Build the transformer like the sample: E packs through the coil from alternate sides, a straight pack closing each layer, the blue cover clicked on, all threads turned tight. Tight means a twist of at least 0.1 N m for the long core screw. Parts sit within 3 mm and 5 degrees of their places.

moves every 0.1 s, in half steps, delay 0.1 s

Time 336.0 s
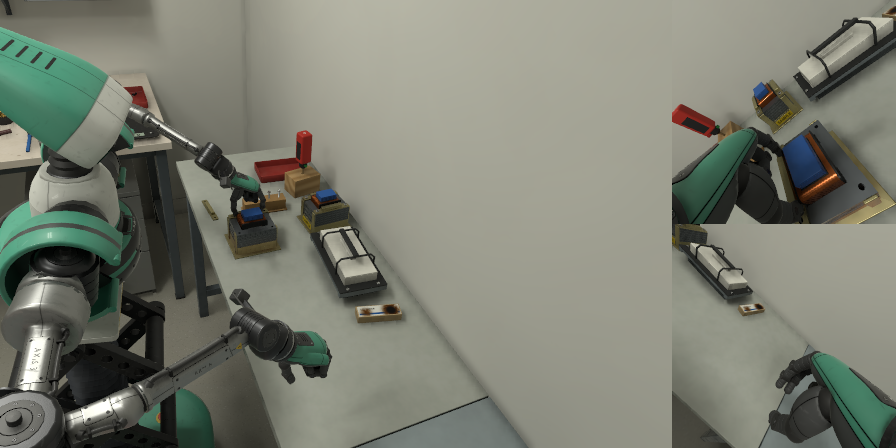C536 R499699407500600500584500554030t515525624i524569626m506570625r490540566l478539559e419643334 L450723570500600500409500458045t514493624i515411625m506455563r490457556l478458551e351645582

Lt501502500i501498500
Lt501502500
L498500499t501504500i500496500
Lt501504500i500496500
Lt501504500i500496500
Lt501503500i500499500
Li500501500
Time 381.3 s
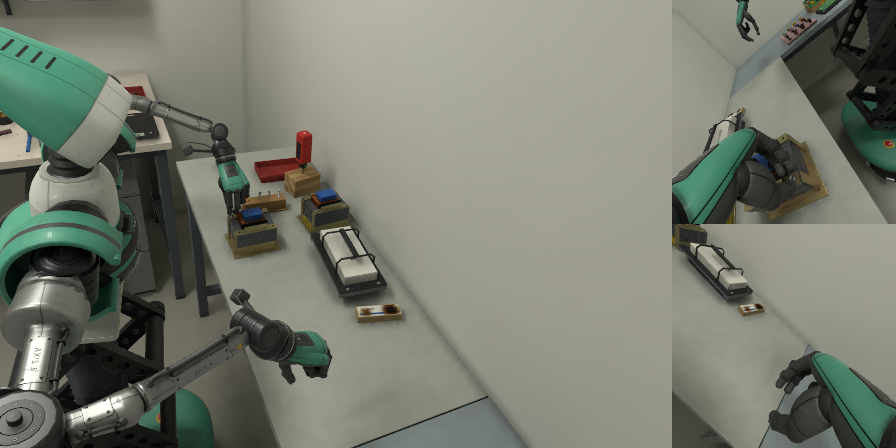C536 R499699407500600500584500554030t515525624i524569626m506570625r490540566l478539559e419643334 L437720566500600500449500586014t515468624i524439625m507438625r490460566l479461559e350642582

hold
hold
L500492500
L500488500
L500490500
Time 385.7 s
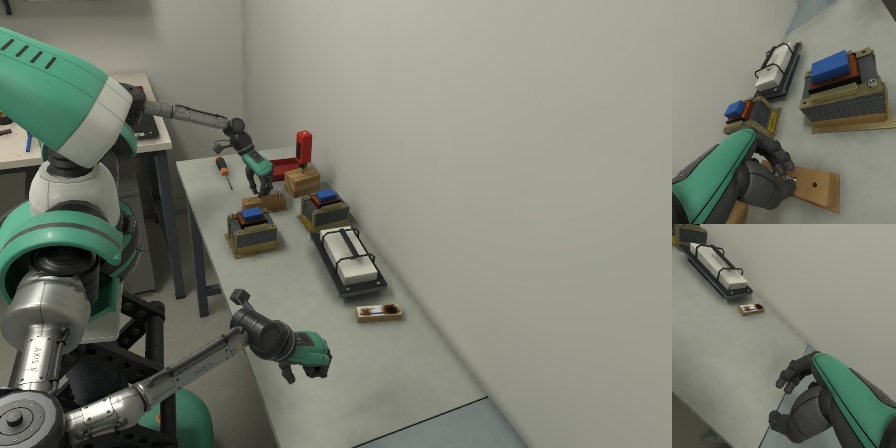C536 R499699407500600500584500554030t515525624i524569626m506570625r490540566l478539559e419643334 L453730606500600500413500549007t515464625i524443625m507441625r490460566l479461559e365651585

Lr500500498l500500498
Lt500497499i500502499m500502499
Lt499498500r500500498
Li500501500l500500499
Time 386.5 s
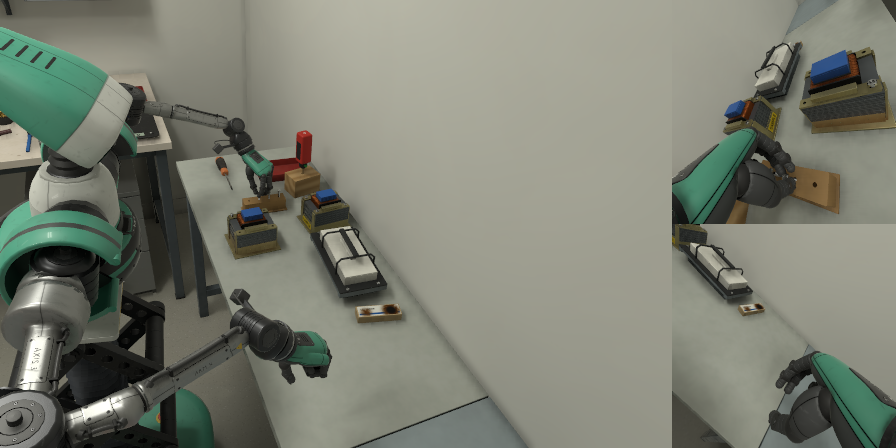C536 R499699407500600500584500554030t515525624i524569626m506570625r490540566l478539559e419643334 L453729606500600500413500549005t515463625i524445625m507442625r490460563l478461557e365650585

L498452499
L498454499
L500452500
L502452492
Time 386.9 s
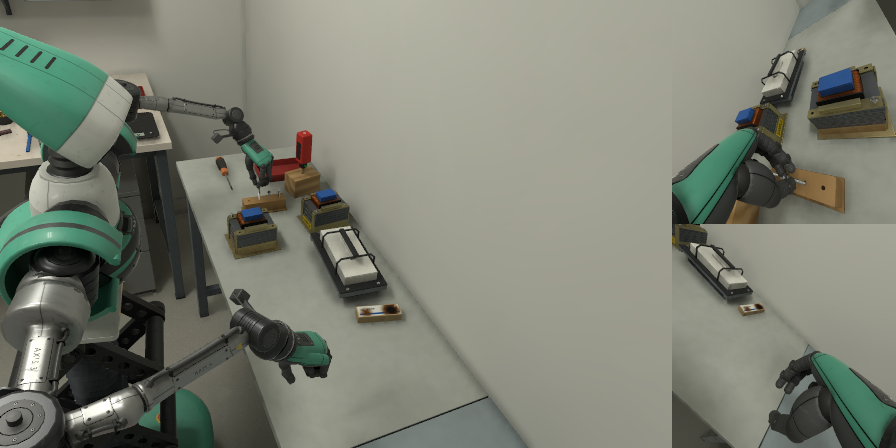C536 R499699407500600500584500554030t515525624i524569626m506570625r490540566l478539559e419643334 L453719606500600500413500549005t515463625i524445625m507442625r490460563l478461557e362648585

L509444460
L519438425
L523436407
L525438403
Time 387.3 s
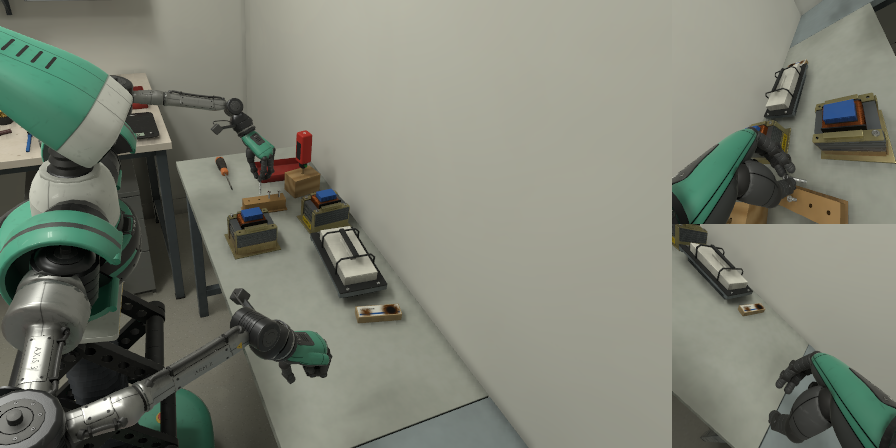C536 R499699407500600500584500554030t515525624i524569626m506570625r490540566l478539559e419643334 L456706593500600501413500549005t515463625i524445625m507442625r490460563l478461557e357644584

L525452408
L522474418
L514510449
L506538483
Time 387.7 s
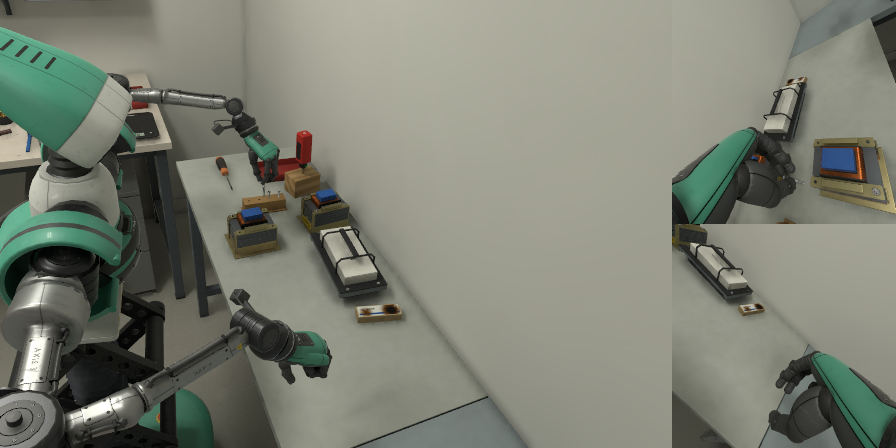C536 R499699407500600500584500554030t515525624i524569626m506570625r490540566l478539559e419643334 L460702576500600500413500549005t515463625i524445625m507442625r490460563l478461557e358644584

L500534500
hold
hold
hold
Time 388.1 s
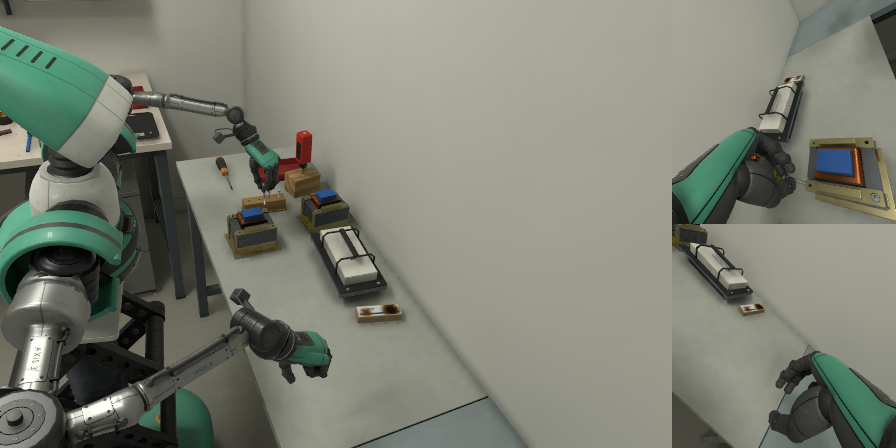C536 R499699407500600500584500554030t515525624i524569626m506570625r490540566l478539559e419643334 L460705577500600500413500549005t515463625i524445625m507442625r490460563l478461557e358645584

L498466499
L496444498
L495486497t500497499
L495544496
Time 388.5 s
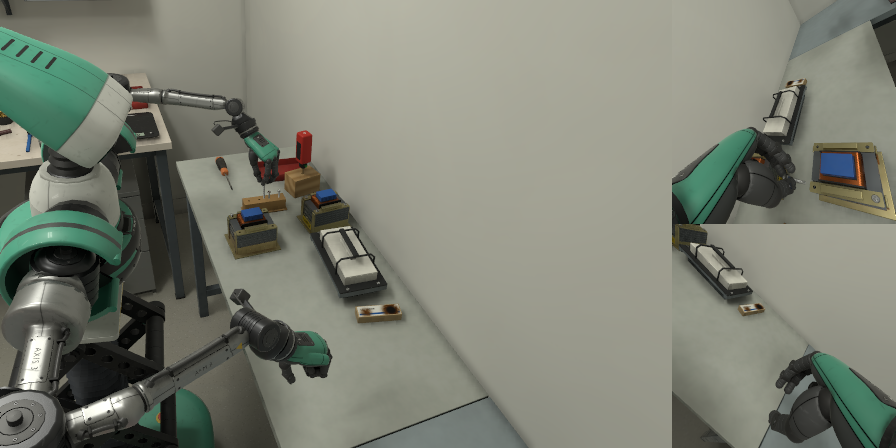C536 R499699407500600500584500554030t515525624i524569626m506570625r490540566l478539559e419643334 L460699576500600500413500549005t515463625i524445625m507442625r490460563l478461557e357644584

L499546497
L500518500
L500502500
hold
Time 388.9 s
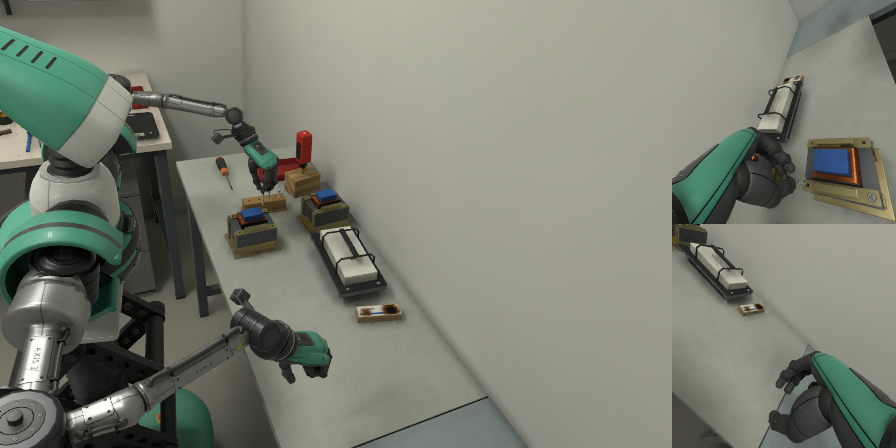C536 R499699407500600500584500554030t515525624i524569626m506570625r490540566l478539559e419643334 L460706576500600500413500549004t515463624i524445625m507442625r490460563l478461557e357644584

hold
hold
L496510500
L491518500
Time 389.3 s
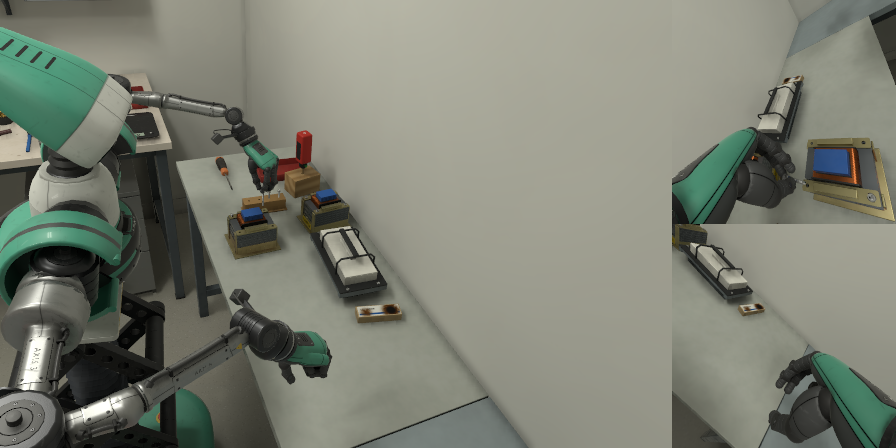C536 R499699407500600500584500554030t515525624i524569626m506570625r490540566l478539559e419643334 L459706576500600500413500549004t515463624i524445625m507442625r490460563l478461557e357644584

L492514498
hold
L500500500
hold
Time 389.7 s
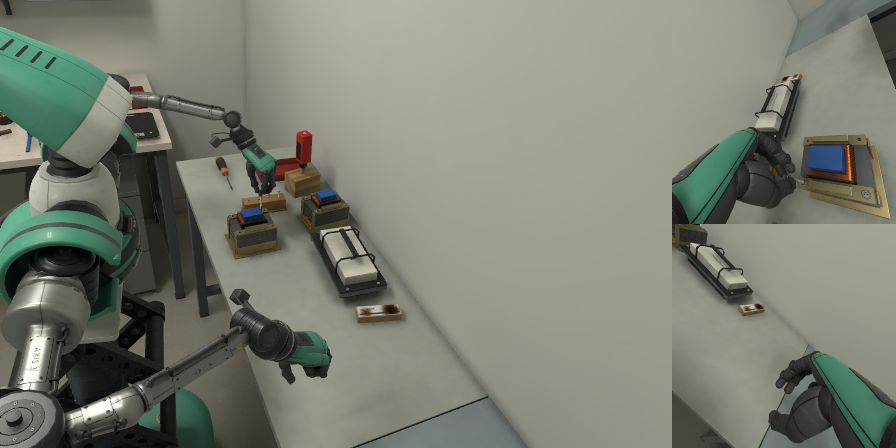C536 R499699407500600500584500554030t515525624i524569626m506570625r490540566l478539559e419643334 L458708576500600500413500549004t515463624i524445625m507442625r490460563l478461557e357644584

hold
L504500502
L507502503
L507504503
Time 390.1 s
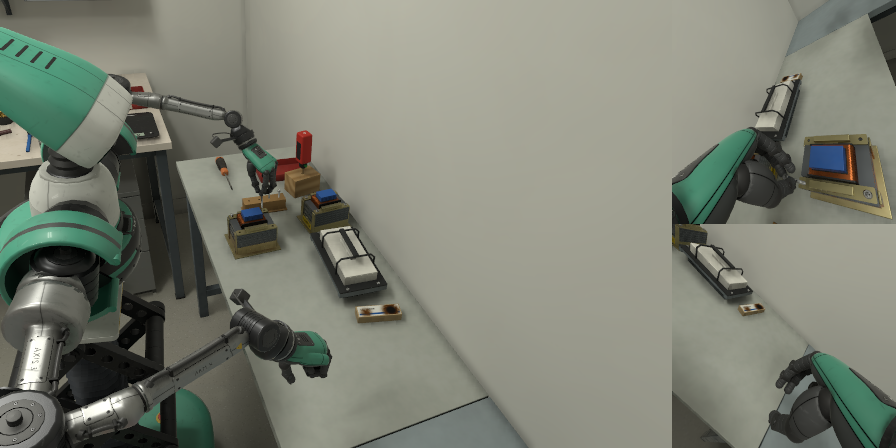C536 R499699407500600500584500554030t515525624i524569626m506570625r490540566l478539559e419643334 L459708576500600500413500549004t515463624i524445625m507442625r490460563l478461557e357645584

L505506503
L504506502
L504506502
L502506501
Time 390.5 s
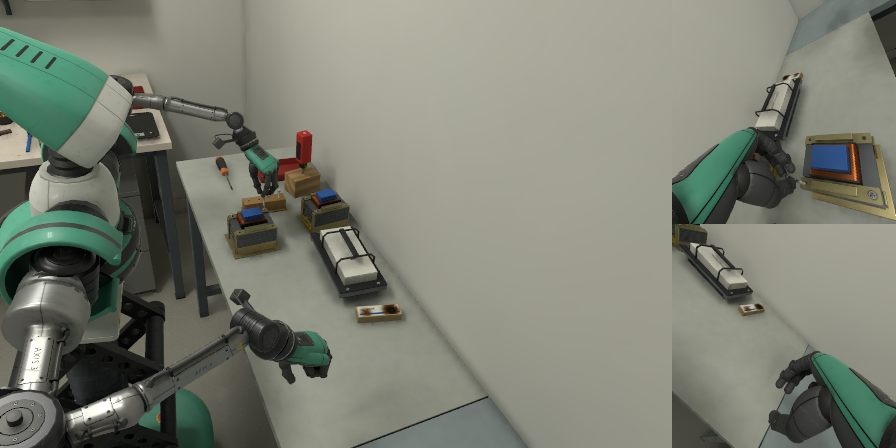C536 R499699407500600500584500554030t515525624i524569626m506570625r490540566l478539559e419643334 L460710577500600500413500549004t515463624i524445625m507442625r490460563l478461557e359645584

L502504501
L502502501
hold
hold
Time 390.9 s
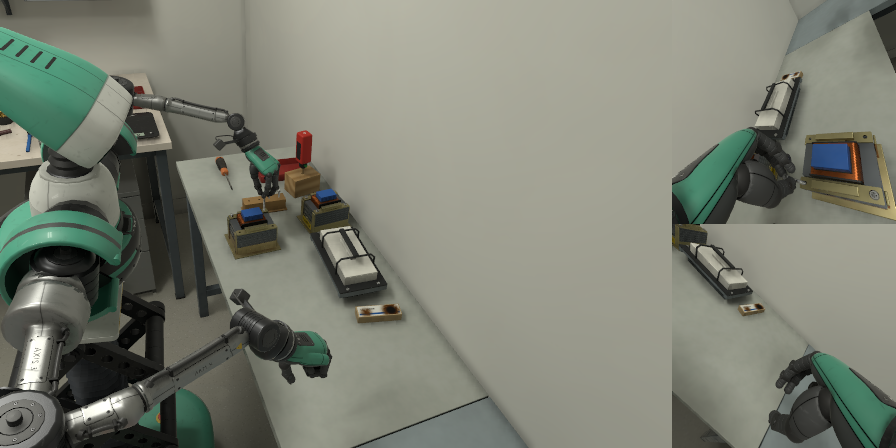C536 R499699407500600500584500554030t515525624i524569626m506570625r490540566l478539559e419643334 L460711577500600500413500549004t515463624i524445625m507442625r490460563l478461557e359646584

hold
L496498498
L495500496
L495502496
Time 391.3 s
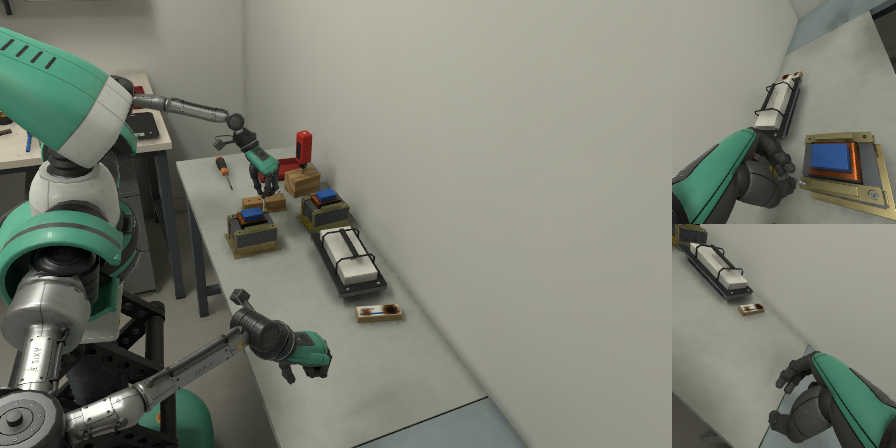C536 R499699407500600500584500554030t515525624i524569626m506570625r490540566l478539559e419643334 L460710577500600500413500549004t515463624i524445625m507442625r490460563l478461557e359645584

L496506498
L497508501
L500508500
hold
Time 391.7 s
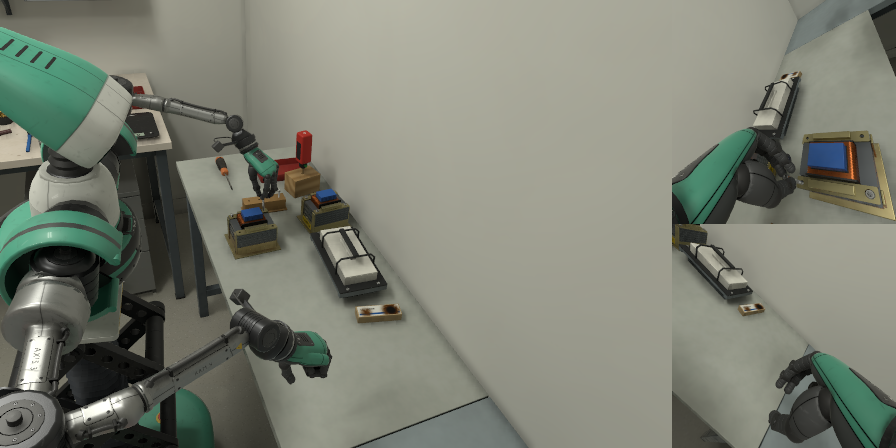C536 R499699407500600500584500554030t515525624i524569626m506570625r490540566l478539559e419643334 L460712576500600500413500549004t515463624i524445625m507442625r490460563l478461557e358645584

hold
hold
L500494500
L500488500
L500486500
